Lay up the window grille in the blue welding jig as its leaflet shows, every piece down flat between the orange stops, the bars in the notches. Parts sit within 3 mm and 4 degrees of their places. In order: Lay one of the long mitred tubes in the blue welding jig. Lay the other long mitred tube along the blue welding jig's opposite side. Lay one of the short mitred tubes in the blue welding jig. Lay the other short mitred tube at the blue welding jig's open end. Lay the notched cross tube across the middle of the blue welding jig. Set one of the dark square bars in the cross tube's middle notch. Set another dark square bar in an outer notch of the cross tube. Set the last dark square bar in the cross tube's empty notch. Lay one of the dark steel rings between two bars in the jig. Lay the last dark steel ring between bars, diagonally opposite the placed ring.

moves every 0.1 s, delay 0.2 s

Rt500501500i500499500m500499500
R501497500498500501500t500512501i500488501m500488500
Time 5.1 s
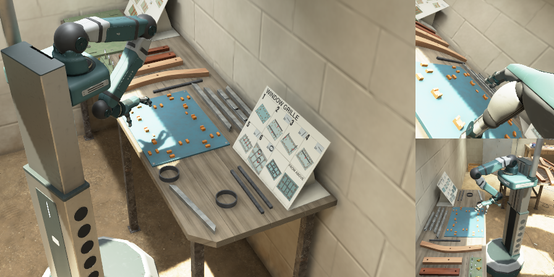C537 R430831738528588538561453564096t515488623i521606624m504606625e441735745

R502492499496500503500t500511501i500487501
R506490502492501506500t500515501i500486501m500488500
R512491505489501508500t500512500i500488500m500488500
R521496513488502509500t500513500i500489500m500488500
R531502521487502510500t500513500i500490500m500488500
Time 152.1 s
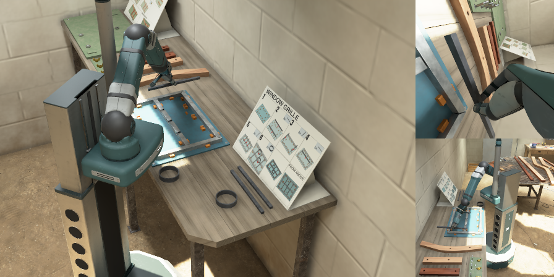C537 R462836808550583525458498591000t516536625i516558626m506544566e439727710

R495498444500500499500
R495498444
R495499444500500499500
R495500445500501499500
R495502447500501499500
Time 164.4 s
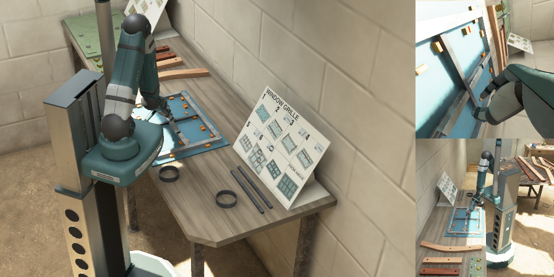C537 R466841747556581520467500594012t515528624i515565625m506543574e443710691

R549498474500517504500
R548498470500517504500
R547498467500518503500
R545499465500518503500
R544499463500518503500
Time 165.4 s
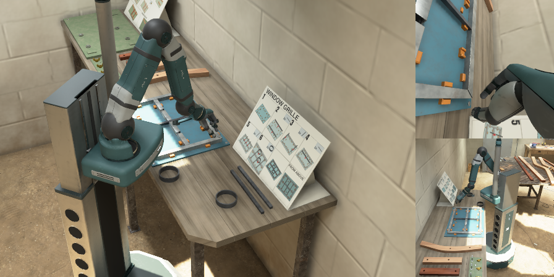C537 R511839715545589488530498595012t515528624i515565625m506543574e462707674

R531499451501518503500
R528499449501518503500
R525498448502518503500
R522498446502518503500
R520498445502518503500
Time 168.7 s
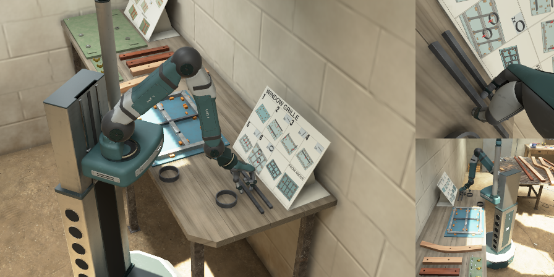C537 R539854647512595473591500541011t515528624i515565625m506543574e486718645

Rt500504500i501495500
Ri501494500
Rt500504500i500499499
Rt500501500i501496499
Rt500505498i501492497m500500499
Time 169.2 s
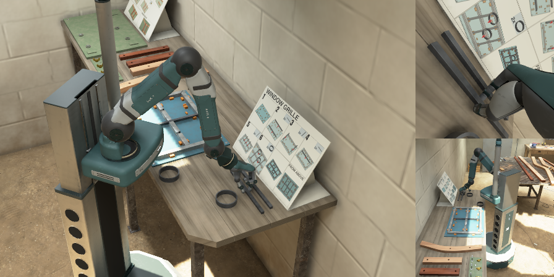C537 R539854647512595473591500541002t515535624i516560626m506543574e486718645

Rt501509497i502487496m500500497
Rt501511496i502486495
Rm500500497
Rm500500497
Rm500500497
Rm500500497
Rt502510497i502490497
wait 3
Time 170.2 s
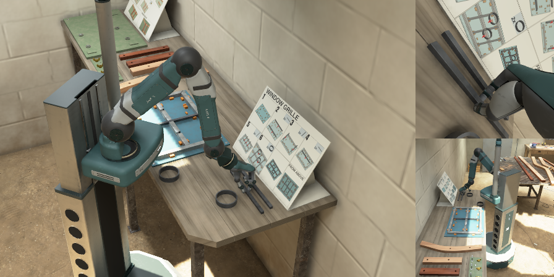C537 R539854647512595473591500541000t516536624i516558626m506544568e486718645

Rt501510497
Ri501491497
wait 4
R500493500
R500485500
R499476504500499500500
R495470510500497500500
R489472524499492499500
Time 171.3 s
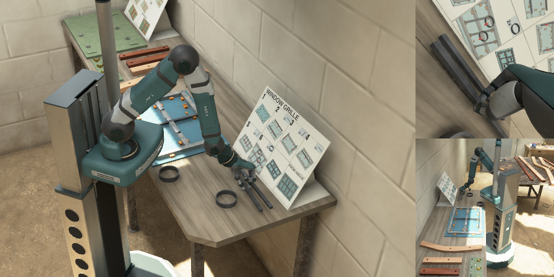C537 R539851647512596473591500541000t516536624i516558626m506544568e484716645

R482477537498488498500
R479482545498485498500
R478485548498484499500
R477488550498483499500
R477489550499483498500
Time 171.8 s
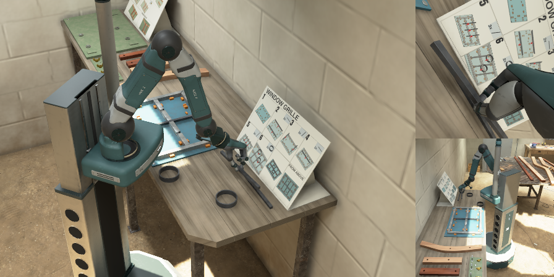C537 R531838663520594473582499557000t516536624i516558626m506544568e470706651

R477488551499483498500
R476488551499483498500
R476489551499483498500
R476489551499483498500
R476489551499483498500
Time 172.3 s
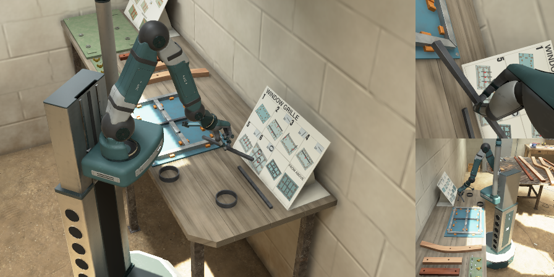C537 R519832691531593479558499582000t516536624i516558626m506544568e458701660

R476489551499483498500
R476489551500483498500
R476489551500484498500
R476489551500484498500
R475490550500484497500
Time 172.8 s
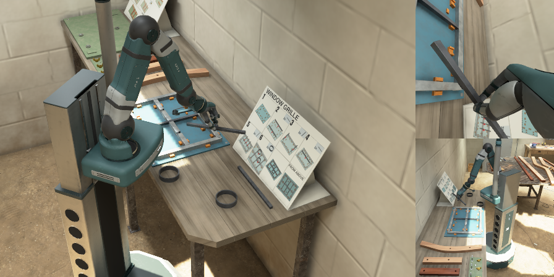C537 R509827714540591487533499594000t516536624i516558626m506544568e452700664

R475492550500485497500
R475495550500486498500
R477503547500487498500
R480511540500489498500
R486517526501493498500
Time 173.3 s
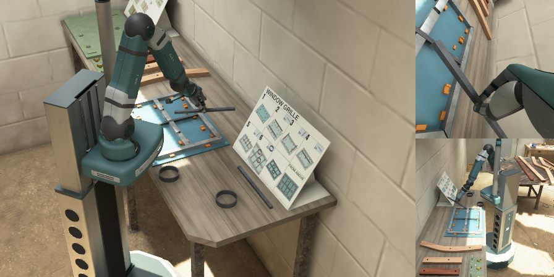C537 R497823739546589497507500600000t516536624i516558626m506544568e447701671

R493518512501497499500
R496512504
hold
hold
hold
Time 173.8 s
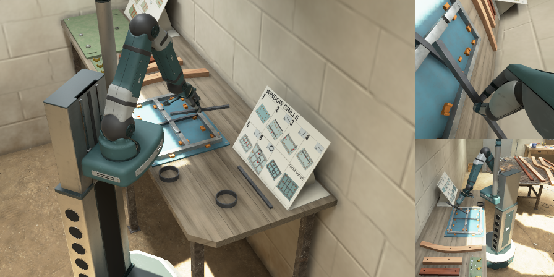C537 R493831748548588501498499600000t516536624i516558626m506544568e449706681

B500500501
B500500509
B500500524
R499499500500500500500 B500500540
B500500554
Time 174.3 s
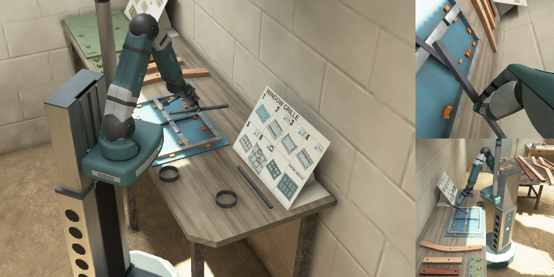C537 R491831749548588502497499600000t516536624i516558626m506544568e449706682

R499499500 B500500564
B500500570
B500500571
B500500568
B500500561
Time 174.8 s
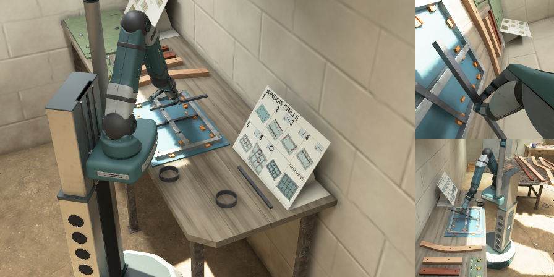C537 R467831764546588513475499597000t516536624i516558626m506544568e442706689

B500500550
B500500535
B500500519
R501499500
hold
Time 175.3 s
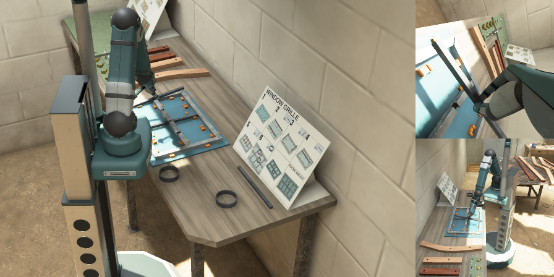C537 R445831772543588521458499591000t516536624i516558626m506544568e433706694

hold
R500499499
hold
hold
hold
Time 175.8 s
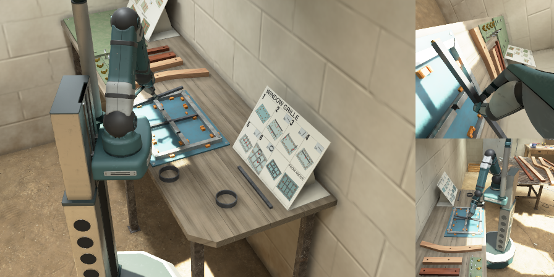C537 R445831772543588521458499591000t516536624i516558626m506544568e433706694

R499502499501498498500
R499505498501496496500
R499507497501495495500
R499506497501495495500
hold
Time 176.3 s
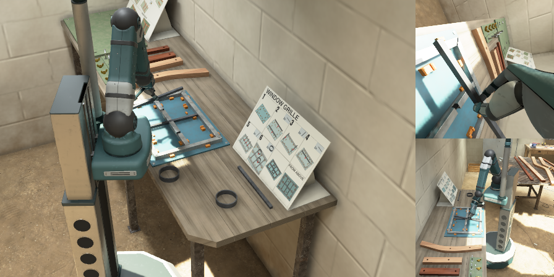C537 R445832772545586523454500589000t516536624i516558626m506544568e433707695

hold
hold
R499501500
R499504501501499499500
R499507501
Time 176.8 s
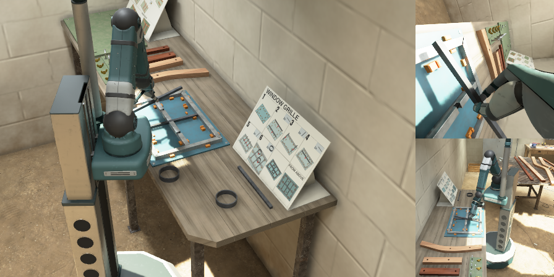C537 R445834772547584526451501587000t516536624i516558626m506544568e432707696

R500508500
R501509500
R501510500
R502511501
R503512501500501500500
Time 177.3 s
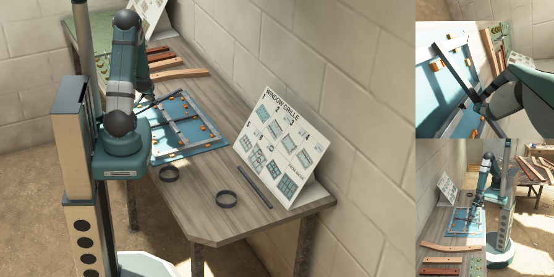C537 R445838772548584527450501587000t516536624i516558626m506544568e433710700

R503511501
R503511501
R502510501
R502510500
R502510500500501500500
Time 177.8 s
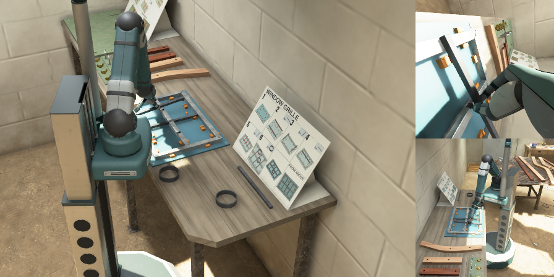C537 R446845773548584526451501587000t516536624i516558626m506544568e434715705

R502509500
R501505500
hold
hold
R500501500t501505499i501495499
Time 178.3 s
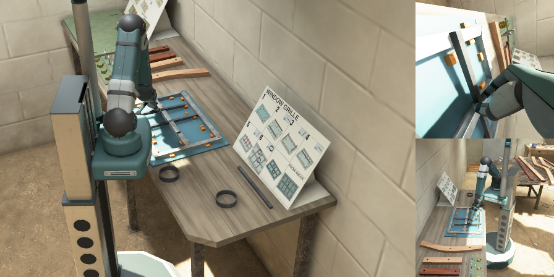C537 R447849773548584526452501588000t516536624i516558626m506544568e435718709

Rt501500500i500499500
Rt500498500i500502500
Rt500496500i499504500
Rt499494500i499506499m500500502
R499500499t499493500
R494500497499500501500t499492501m500501503
R489500495499500503500i500501500m500500502
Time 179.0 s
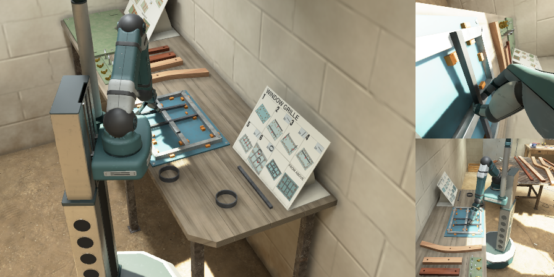C537 R447849773548584526452501588005t516533624i515563625m506544569e435719709

R486500494499500503500t499500500m500500502
R487500494499500503500t500502500m500500502
R492500496499500502500m500500502
Rm500500502
Rm500500502
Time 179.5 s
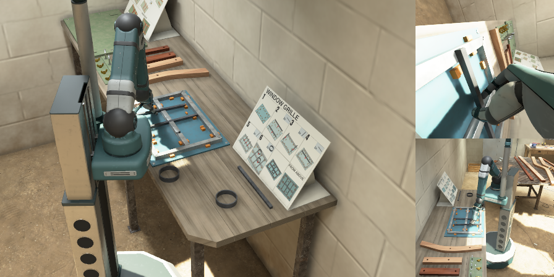C537 R441849770544586524452500588011t515528624i515565625m506544572e433717709

hold
Rt500505500i500495500
hold
Rt500505500
Rt500505500i501495500
Rt500505500i501495500
Rt500505500i501497500
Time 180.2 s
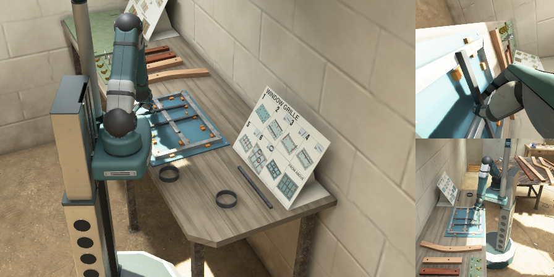C537 R441849770544586524452500588004t515533625i515560625m506544574e432717708

Rt501506498i501494498
Rt501513495i502487495m500500497
Rt502518492i503482492
Rm500500497
Rt502519493i503482493m500500497
Rm500500497
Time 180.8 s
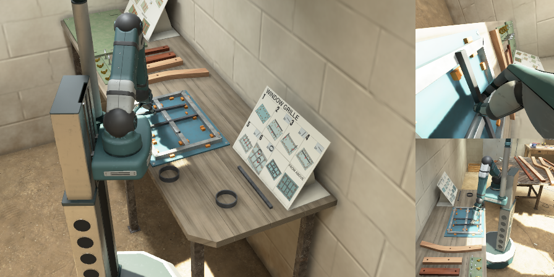C537 R441849770544586524452500588000t516536624i516558625m507544572e432717708

Rm500500497
R500500500
R504500502500500499500t501518494m500500497
R507500503501500499500
R509500504501501498500
